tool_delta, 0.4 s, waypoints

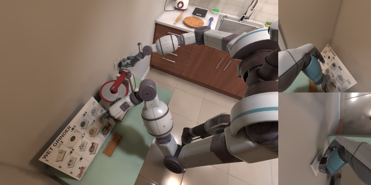R -111 882 949, -91 -2 -41, -6 99 9, 21, tips 26 29 153, 23 84 155, 8 56 77. L -134 669 366, -56 77 32, 50 0 87, 32, tips 21 -22 153, 21 -94 155, 9 -54 92. Base. Camera 1030, 4 81 59, 100 -4 0

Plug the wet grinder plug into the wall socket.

R505501505499501500485t500517496i502483496m500500501 L500500500500500500501t500501500i500500500m500500500 B500500500
